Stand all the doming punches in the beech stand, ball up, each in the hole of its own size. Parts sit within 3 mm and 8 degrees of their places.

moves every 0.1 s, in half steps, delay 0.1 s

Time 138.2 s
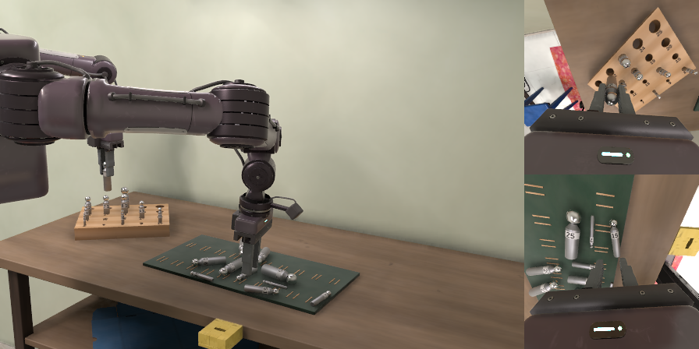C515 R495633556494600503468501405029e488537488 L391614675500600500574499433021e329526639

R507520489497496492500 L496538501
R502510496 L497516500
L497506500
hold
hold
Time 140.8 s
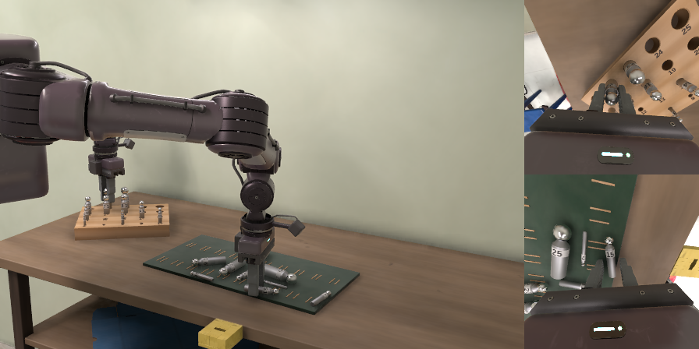C515 R498642553500600500472500404029e488541489 L391632675500600500574500433029e333531641

hold
hold
hold
R497490500e502488496 L497494500
R497478500500498500500 L497482500
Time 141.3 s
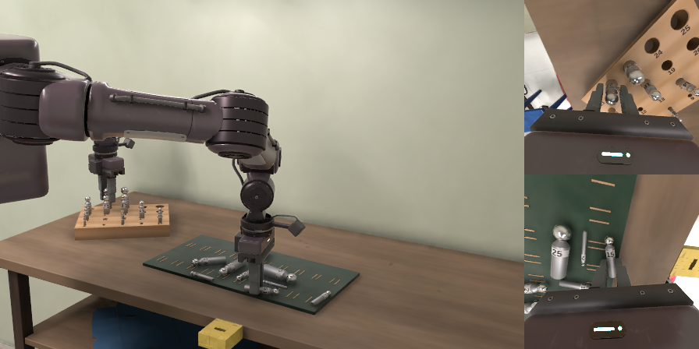C515 R498642553499600500472500404014e488541489 L391631675500600500574500433029e333531641

R497464502503492498500 L497466500
R497456502504486495500 L497454500
R498458501507478492500 L502450496499502498500
R498468504511470491500 L509456488496502498500
R495476509513466490500 L520468477495502496500
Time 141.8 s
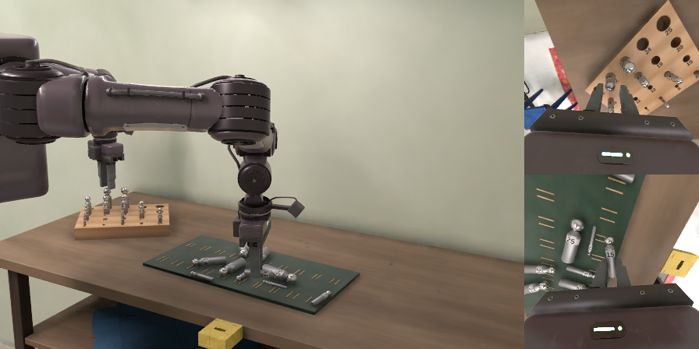C515 R498632554504600505485505401014e489535485 L391620674501600499574499432029e330528640

R489482516511466491500 L533480467492504493500
R486486521511466491500 L539488459489506493500
R483488524513466490500 L541490458488506491500
R481490525513466490500 L542490457488506491500e522488503
R480488523513466490500 L540490456488506491500
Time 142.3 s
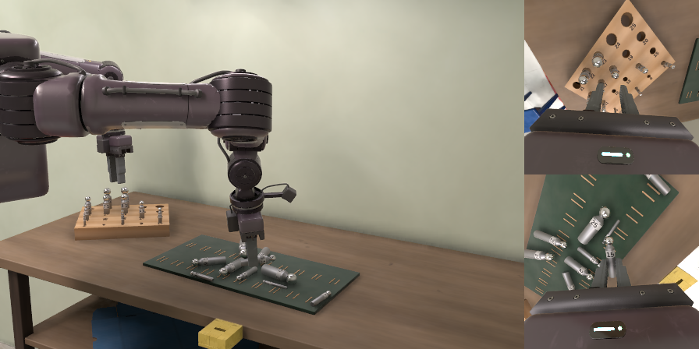C515 R495628559509598518519516403014e489532479 L402615664507599491570489430029e331527640

R482488522513466490500 L540488456488506491500
R481488525513468490500e501492484 L541488455490504490500
R480490526513468490500 L541490458491504492500
R480488526513466490500 L541490458488506491500
R480490523511466491500 L542490457488506491500
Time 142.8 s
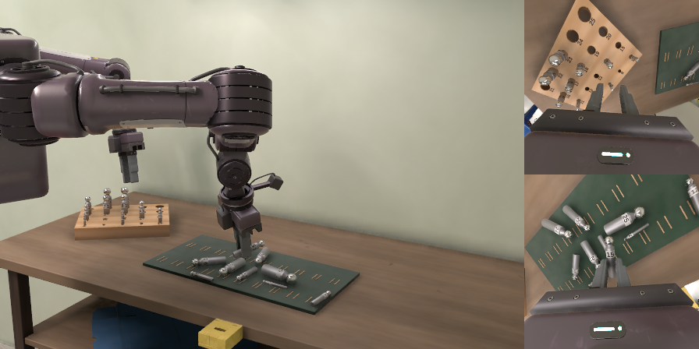C515 R491625565509594533550524417014e489531476 L414611651513597480565476428029e335526641

R478488524513466490500 L542488457490506490500
R478488524513466490500 L540488456488506491500
R478488524513466490500 L540488456488506491500
R478488524513466490500 L540488456490506490500
R478488524513466490500 L540488456491506492500
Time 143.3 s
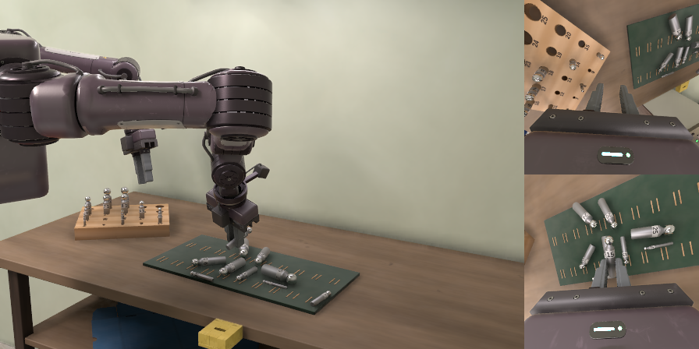C515 R486622572505589546577526441014e489531473 L426608639520593469558464427029e340526641

R477488523511466491500 L540488456489504493500
R477488523510468490500 L541488458488504491500e537496499
R477488523513468490500 L538488458488506491500
R477488523513466490500 L540488456490506490500
R479490522513466490500 L540488456490506490500
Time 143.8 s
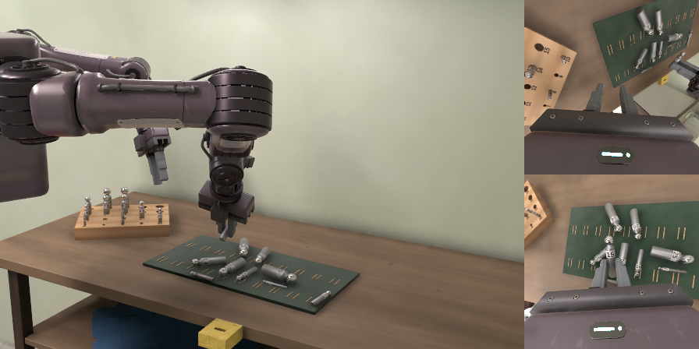C515 R480618578497583556593523472014e489530473 L438604627525588459552452429029e346526641

R477488523513466490500 L540486456490506490500
R476488521511466491500 L541488458488506491500
R477488523511466491500e500492503 L538488458488506491500
R477488523513466490500 L540486456490504490500
R477488523513466490500 L538488458491504492500
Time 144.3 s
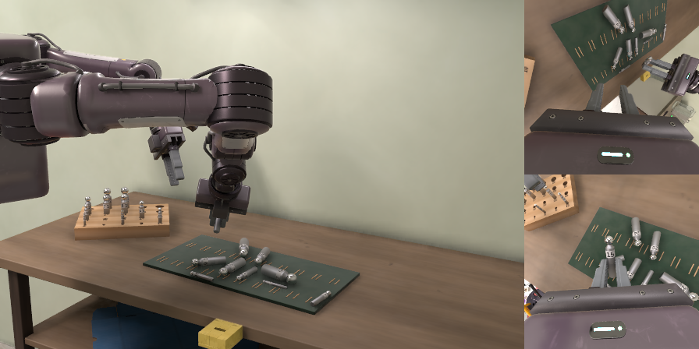C515 R475615584484577562599515506014e489529474 L450600615529581449543441432029e353529641

R476488521513466490500 L540486456488506491500e545502493
R478490520513468490500 L538490458488506491500
R479490519511468491500 L535498460491506492500
R478490517510470490500 L527506463491504492500
R483492514507478492500 L516510475492502493500
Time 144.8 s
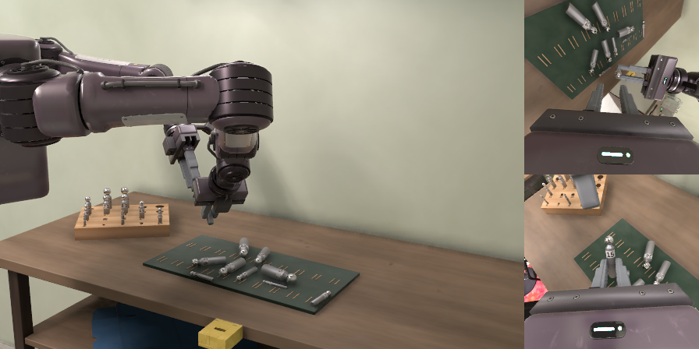C515 R470612590471572563592504538014e489529478 L461598603532573440535432436029e361531640

R487494510505486496500 L505512484495502496500
L499508493
R496500501
R497502500500500500500
hold
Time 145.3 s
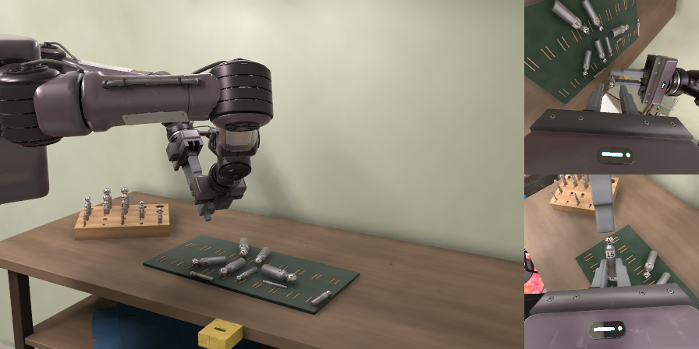C515 R468611591467571562589500546014e489528481 L463600600532571437533429437029e363533639

L497502500
L499508496
L503516488
L510528477
L515536471
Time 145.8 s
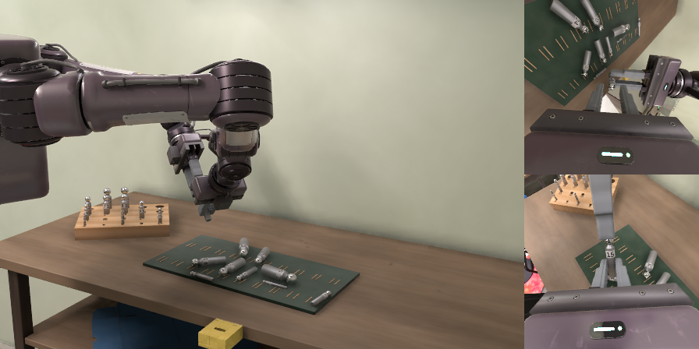C515 R468611591467571562589500546014e489528481 L464602598532571437533429437029e364534639

L512532476
L505520484
L499510493
hold
hold
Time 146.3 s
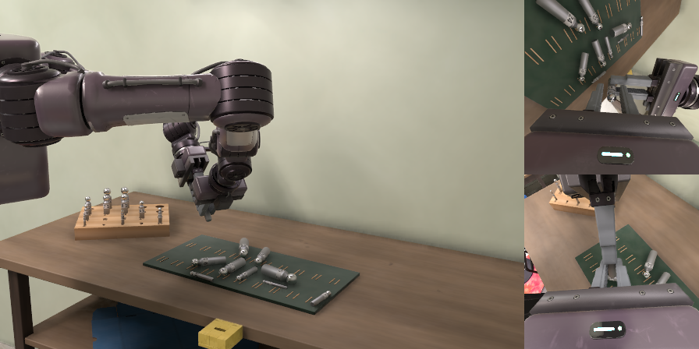C515 R468611591467571562589500546014e489528481 L467608593532571437533429437029e368538638

L496500501499500498471
hold
L497502500
hold
hold
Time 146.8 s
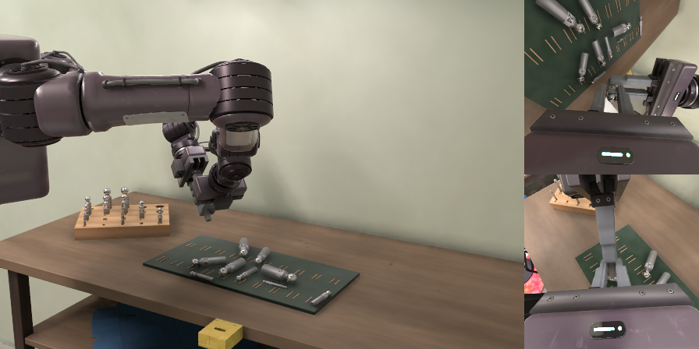C515 R468611591467571562589500546014e489528481 L467608593533570437533429438014e368538638

hold
R496500501500500500510
R496500501500500500509
hold
hold
R499500498 L497498502
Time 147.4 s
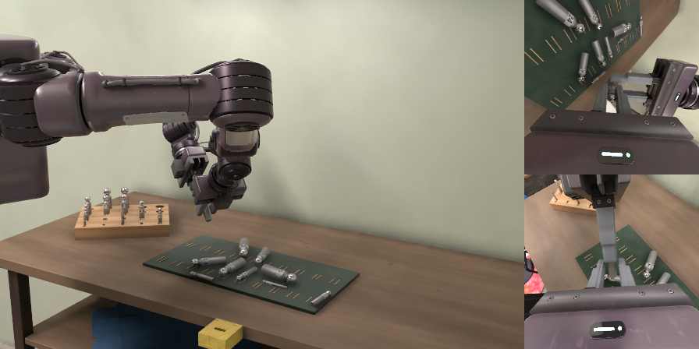C515 R468611591467571562589500546024e489528481 L467608593533570437533429438014e368538638

R501494494 L493492508
R503490488499500498500 L486486518503500500500
R506492478495496494500 L474486541508498504500
R503500472490492490500 L461490564515498509500
R499516473485488487500 L452500581523498513500
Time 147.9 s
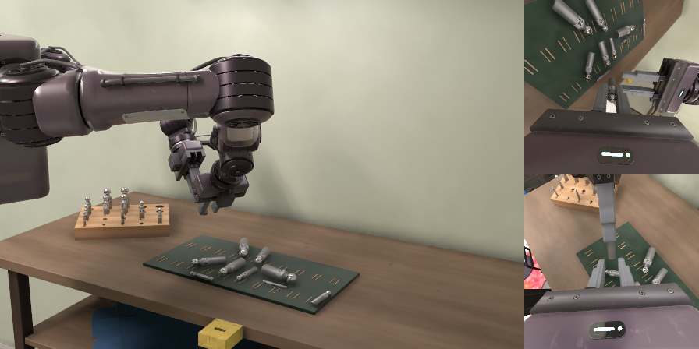C515 R469609587468574560588499548023e489526478 L463605599532574440535432435014e365536639

R496534475479484483496 L447512595528496516500
R497542477477482480500 L443518600532496518500e504462499
R497544477476482478500 L441518600532496518500e506460495
R497542477477482477500 L441516600532496518500
R496540475478482479500 L441516600533496520500
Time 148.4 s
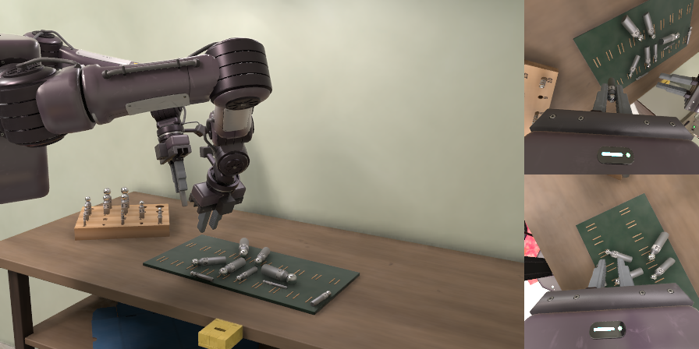C515 R469619581474588539578496562019e487521487 L449609625520591464546459421014e361526639

R497538477477482480500 L442516598533496520500
R499542476477482480500e490504543 L442518598532496518500
R497542477477484480500e489506544 L445520591529496518500
R497540477477484480500e486504547 L452526581527498515500
R498536478478482479500 L466542557519498511500
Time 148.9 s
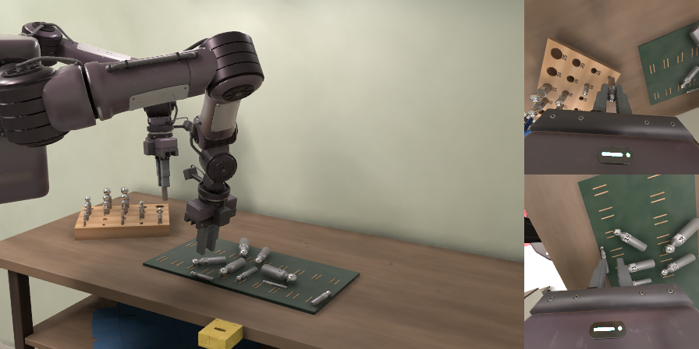C515 R469630574488598515566497575019e484519501 L434613652504600493553492416014e361521639

R498534478480484480500 L481556530511498507500
R499526483483488485500 L491550512
R498516491490492490500e495512514 L497536502
R498508494e505514496 L496518498
hold
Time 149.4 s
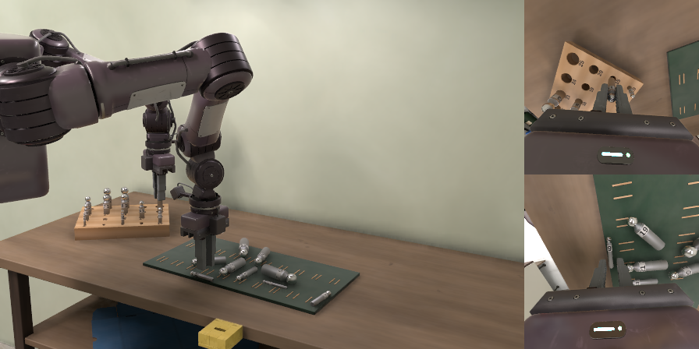C515 R470636570500600500556500583019e479521513 L431625658500600500554500416014e364525639

hold
hold
L497502500
R497504502 L497506500
R496508501 L498510497
R496510501 L498512497
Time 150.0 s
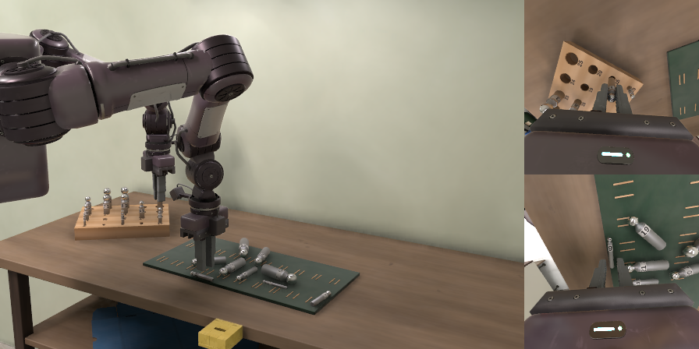C515 R470637570500600500556500583019e479522513 L431625658500600500554500416014e364526639

R496510501 L497512500
R498510501 L498512501
R498510501 L497512500
R497510500 L497512500
R497510500 L497512500
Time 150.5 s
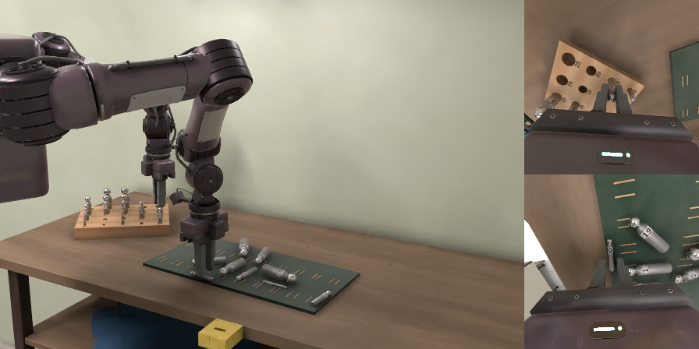C515 R470639570500600500556500583019e479523514 L431628657500600500554500416014e365527639

R497510500 L498512501
R497510500 L498512501502500499500
R497510502 L497512500
R497510502 L498512501
R498510501e507514489 L498512501
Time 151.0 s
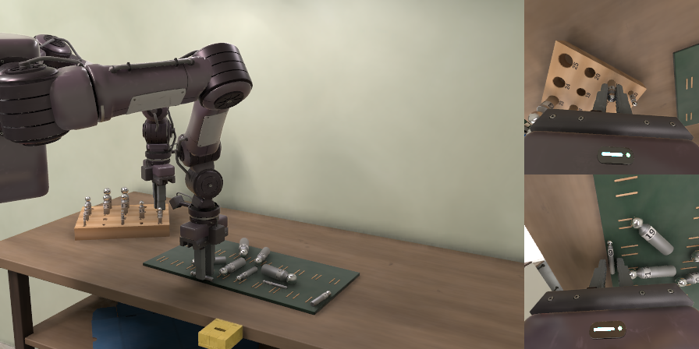C515 R469642570500600500557500583019e479525514 L431632657500600500554500416014e365529639

Re507514489 L498508501
hold
hold
R497502500500500500481 L498502501499500498510
L498502501499500498508
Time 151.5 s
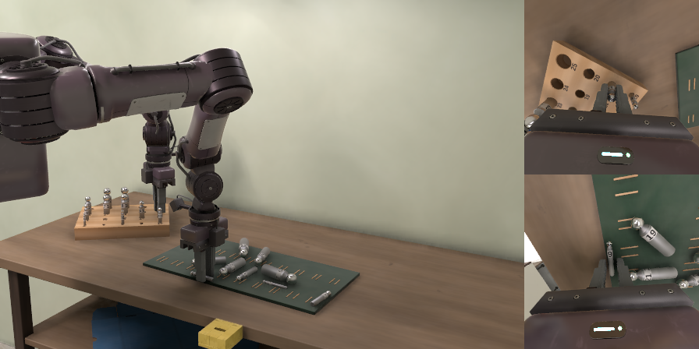C515 R470643570500600500557500582019e479527514 L431633657500600500554500416014e366529638

hold
hold
hold
hold
hold
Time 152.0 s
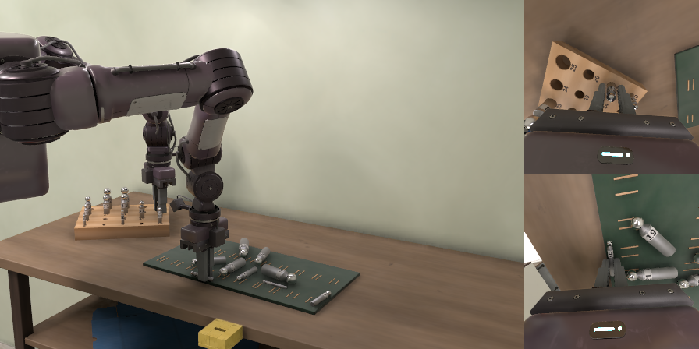C515 R470643570500600500557500582007e479527514 L431633657500600500554500416022e366530638

hold
R496490501 L496486501
R496476501501500502500 L496468498
R494458502505504506500 L499446486498500497500
R491446505509506511500 L501434469492500493500
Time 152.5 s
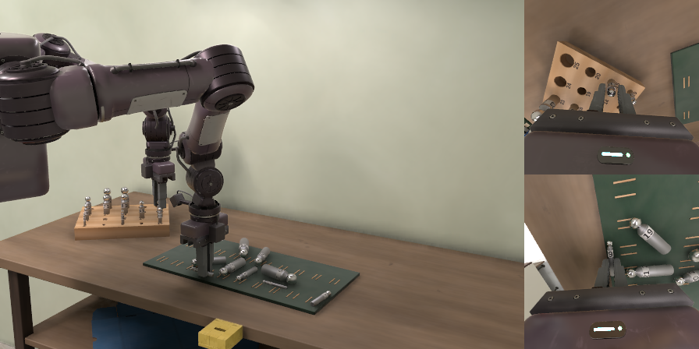C515 R469639570499600501557500582007e480525513 L431628657501600500554499416022e365528639

R484444515516508518500 L505438445483498488500
R474452525521512524500 L508452423475496484500
R464460535524514527500 L511460410470496481500
R458466543525514526500 L513462403468498479500
R456468544524514524500 L512462402468498479500e464506503
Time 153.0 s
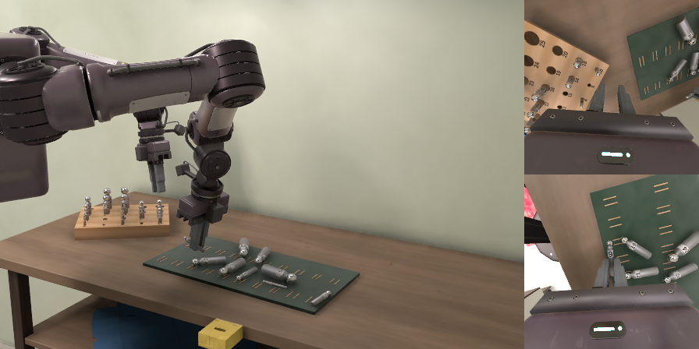C515 R463626576480596520566498576007e485522500 L434613638515597480554475420022e353524641

R456466544525512526500 L511462403468496479500e466508501
R456464544525514526500 L512460402467496477500e463514501
R458464543525514526500 L513462403467496477500
R459466542522512526500 L514470411468496479500
R462468540521512524500e505524471 L517480421471496479500
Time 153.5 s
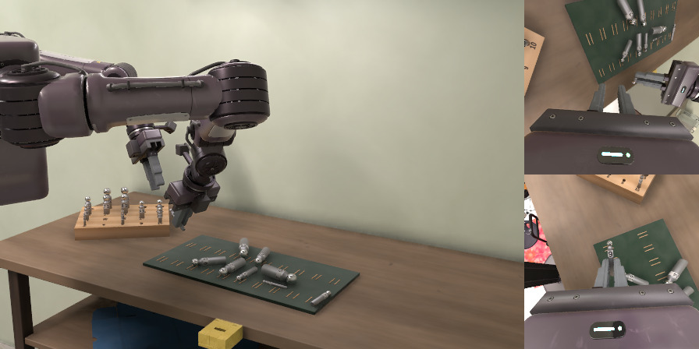C515 R452616588463581545575498566007e488529490 L438602611535582454548443434022e339528641

R472478529516510518500 L515496445478498484500
R482486519511506511500 L511508471487498490500
R489494509 L505510486494500495500
hold
hold
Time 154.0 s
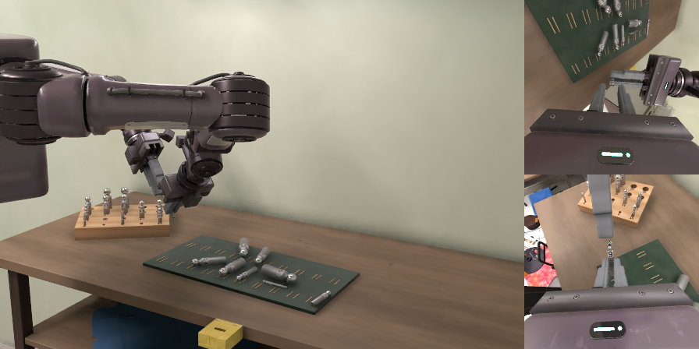C515 R447611594457571556579501561007e488534487 L442601600543571444543429444022e336532641

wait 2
L500508497
L507516492
L512524486
L515528481
L514524482
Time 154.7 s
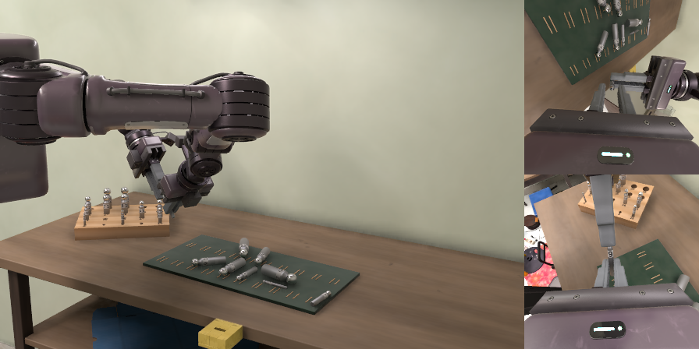C515 R447611594457571556579501561007e488534487 L443604598543571444543429444022e338533641

L507518489
L502510496
hold
hold
L496500501500500500478
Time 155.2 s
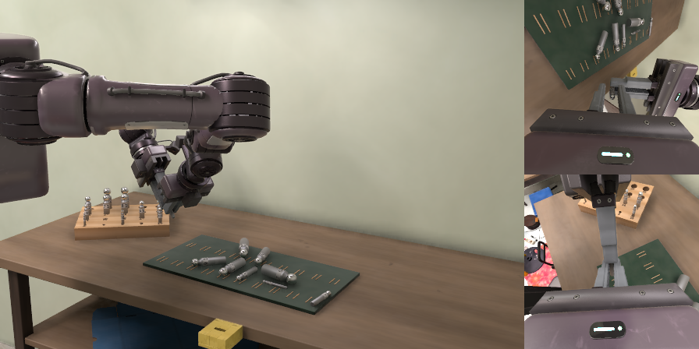C515 R447611594457571555579501561007e488534487 L446608595543571444543429444022e342535641

hold
hold
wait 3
R498500501502500499511
hold
R497500500500500500500
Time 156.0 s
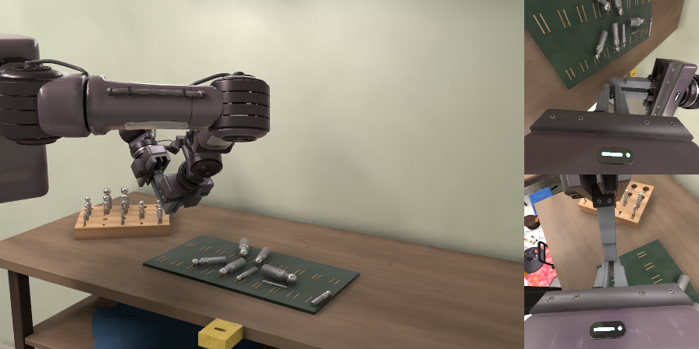C515 R447611594457571556579501561007e488534487 L446608595543571444543429444008e342535641

hold
hold
hold
hold
R502496496 L493494508
R507490492 L487486515
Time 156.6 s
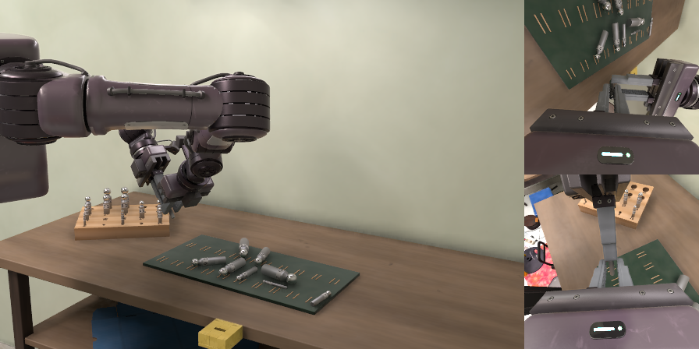C515 R447611594456571556579501561018e488534487 L446608595543571444543430444008e342535641

R518488494499504498500 L477484533506500505500
R530492499495510496519 L467488551514500512500
R542508515490516497500 L462500565521500517500
R552526531489522496500 L461512574526500520500
R555536538486526495500 L461518576530500522500
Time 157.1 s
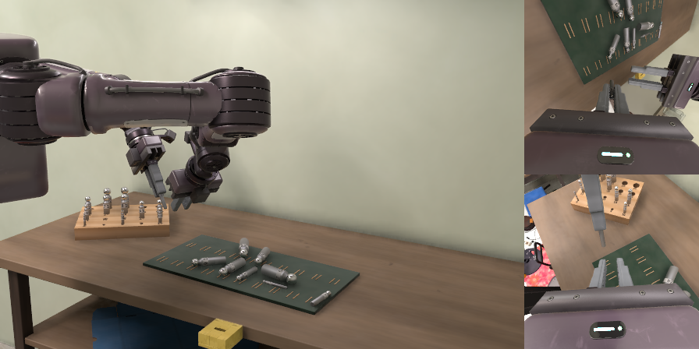C515 R454609594461573556583502555018e488532486 L439605606537579451548439437008e338531641

R556536540486526495500 L461518576531500524500
R555534538488526494500 L461516576531500524500e536470500
R555534538487526493500 L459514575531500524500e537468499
R555534538485526494500 L458514576531500524500
R554534539488526494500 L458516576530500522500
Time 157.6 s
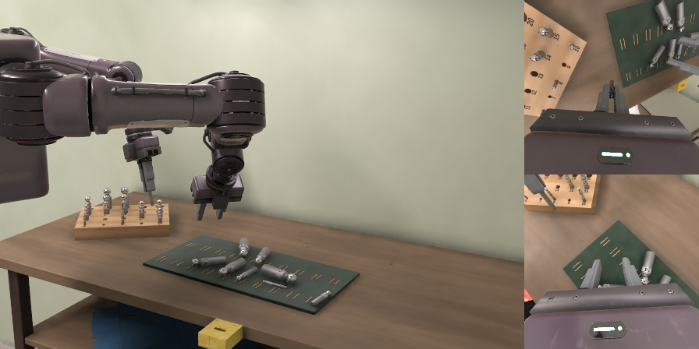C515 R470619604478582553594503533037e486535498 L429609627518595476558470424008e343524641

R554536537488526494500 L463522570527500522500
R553538535488526494500 L469530557524500517500
R546542530488524494500 L478548537516500511500
R538542523488522494500 L488562517508500507500
R525534516491518495500 L494554505
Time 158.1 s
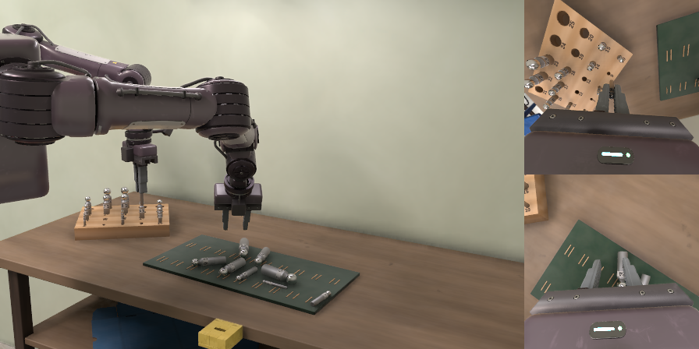C515 R486629614494588546600502509037e479539514 L421617643501600499561498421008e349523641

R513522507495510496500 L496536501
R504512502 L497518500
R497504500500502500500
R497500500
hold
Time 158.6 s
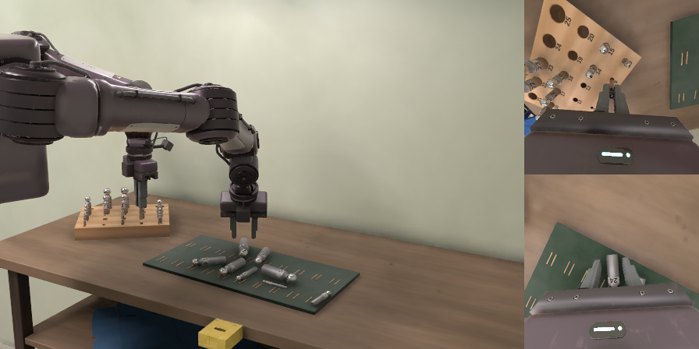C515 R490635616500591542600500500037e475542520 L421625644500600500561500421008e352527641

hold
R498504501 L497506500
R498508501 L497512500
R497512500499500498500 L498514501
R497512500 L498512501
R498510501 L496512501
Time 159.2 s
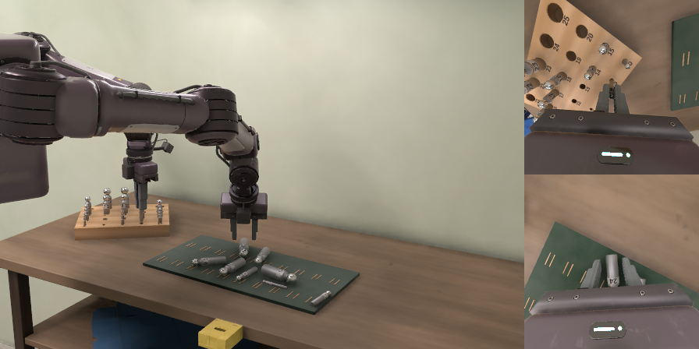C515 R490636616500591542600500500037e475543521 L421627644500600500561500421008e352527641

R498510501 L496512501502500499500
R497510500 L496512501e516496498
R496510498 L497512500
R497510500 L498512501
R498510501 L498514501
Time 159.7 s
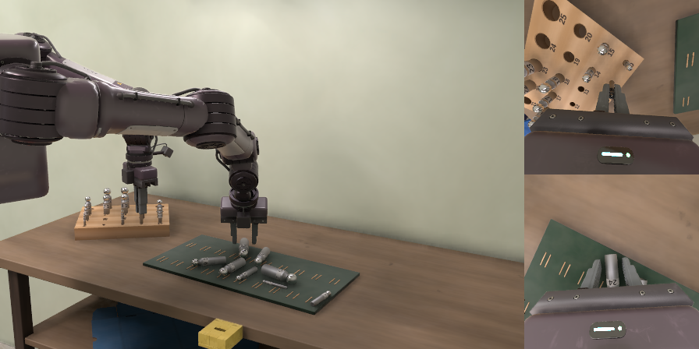C515 R490639616500591542600500500037e474544521 L421630644500600500561500421008e353528641

R496510501 L498512501
R497510500 L498512501
R498510501 L498512501
R498508501 L498512501
hold
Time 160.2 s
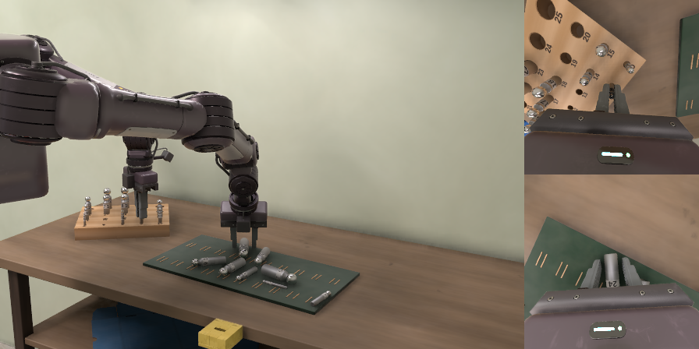C515 R490641616500591542600500500037e473546522 L421633644500600500561500421008e354529641

hold
R497502500500500500463 L498500501499500498510
L498500501499500498508
hold
hold
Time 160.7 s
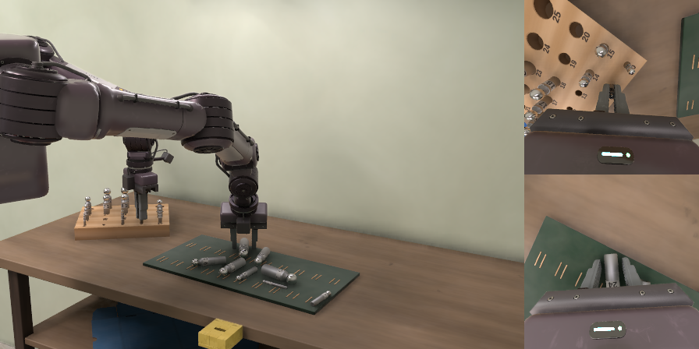C515 R490642616500591542600500500037e473546522 L421634644500600500561500421013e354529641

hold
hold
hold
hold
hold
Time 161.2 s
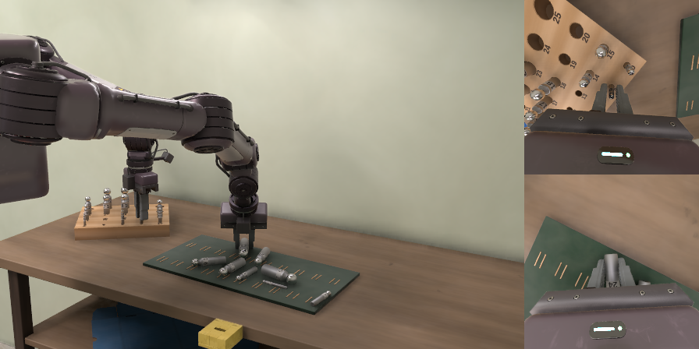C515 R490642616500591542600500500023e473546522 L421634644500600500561500421016e354529641

hold
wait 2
R497500500
hold
hold
R497488500 L496494501
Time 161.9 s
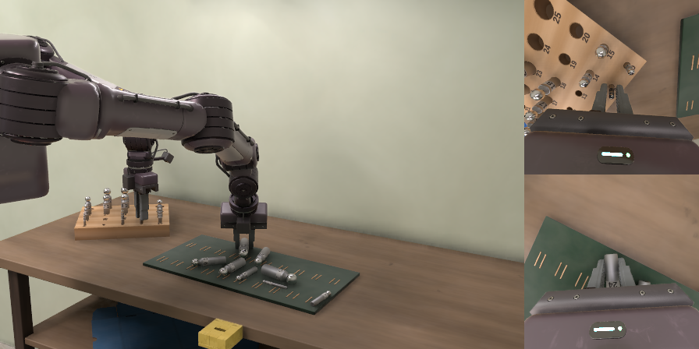C515 R490642616500591542600500500023e473546522 L421634644500600500561500421016e354529641

R497474500500502500500 L496486501
R498460501498508504500 L497472500
R497454500495516506500 L496462498
R496460498495526509500 L496458498
R494470499493532513500 L499460496499500498500
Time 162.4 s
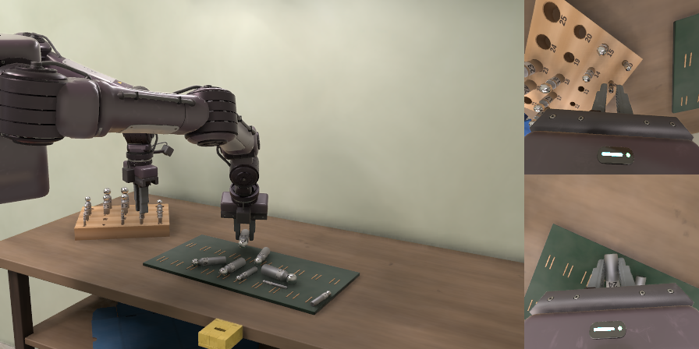C515 R490635616500592540600503493023e474542521 L421628644500600500561500421016e352527641

R493478498491534515500 L505466491496498495500
R489482496493534513500 L511474484492496493521
R483484491493536513500 L511478479490494490500
R479486489491536515500 L513480475490492487500
R476488488491534515500 L515482473490492487500
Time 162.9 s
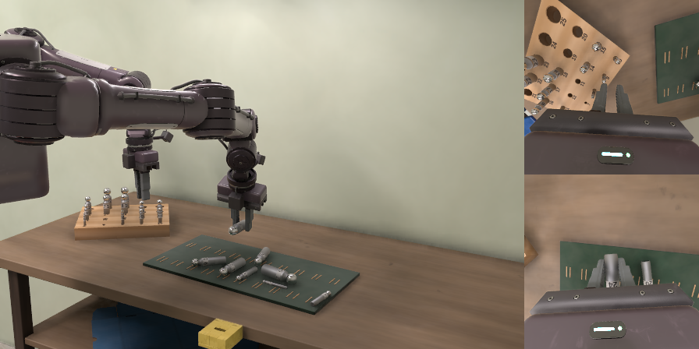C515 R488628615500594534591514461023e474541522 L423619640506600495563493423016e348525641

R474490490491534515500 L516482475489494489500
R475490491491534515500 L514482476489494489500
R477488490493534513500 L516482478489494489500
R477488490493534513500 L516482475489494489500
R477488490491534515500 L515480473490494487500
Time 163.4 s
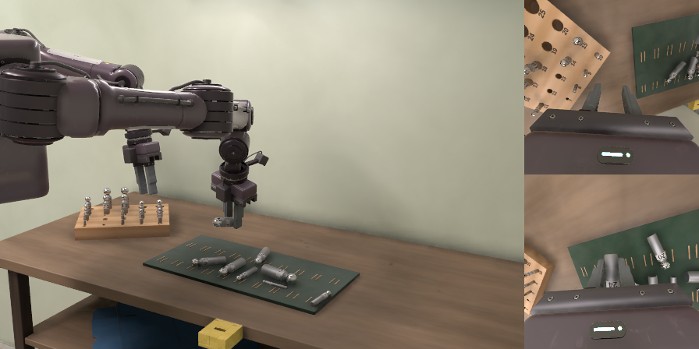C515 R482625612497596527571521432023e473541523 L428613633517597486566478428037e343526641

R475488491491534515500 L513480475490494487500
R473488491491534515500 L514480476489494489500e500496500
R474488490491536515500 L514482476489494489500e500496500
R477488490493536513500e507500489 L514482476490492487500
R477488490494534515500e511488491 L516480475490492487500
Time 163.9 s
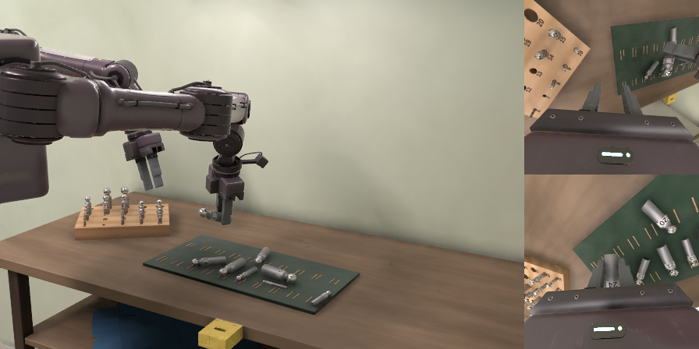C515 R476622609492597521541523411023e472542524 L433607626529593478567464435037e339526641

R475486491492534516500e508480494 L516480475489494489500
R475486491491534515500e507478492 L514480476489494489500
R474488490491534515500e510482490 L513480477489494489500
R475488491493534513500e512488486 L514480476490494487500
R475488491493534513500e512490486 L516480475490494487500
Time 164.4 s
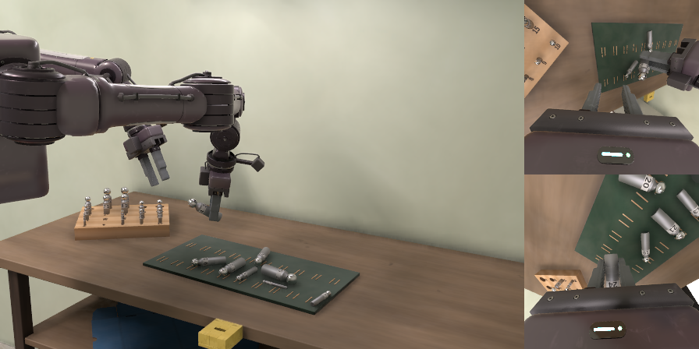C515 R470619606484597518506519402023e473538523 L438601620540587471566450444037e335527641

R475486491492534516500e512496486 L514480476489494489500
R475486491492536516500e514500482 L514480476489494489500
R475488491491536515500e513498485 L516484478490494487500
R475488494493534513500e512498480 L514490479490494487500
R475488494493534513500e514504482 L515500483489492489500
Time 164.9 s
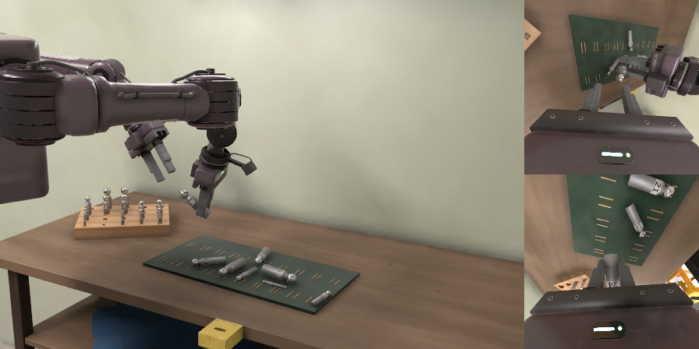C515 R464616604477596517471510405023e475536521 L444596613551579465563438453037e331529640

R477488493493532513500e513502477 L516510485490494490500
R482490494494524512500e514496482 L513512490494496492500
R489494496496514508500e510494487 L506510495495498494500
R492496499498506504500e507496489
R494498499500502500500
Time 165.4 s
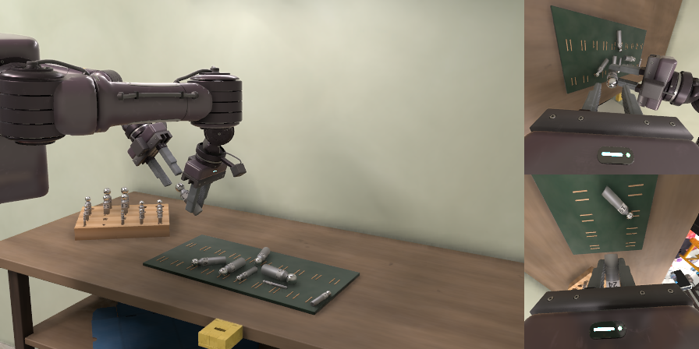C515 R460613602471594518448500415023e477535518 L448597609559571462560430462037e331532640

R497500500
hold
L499502498
L505510496
L512520493
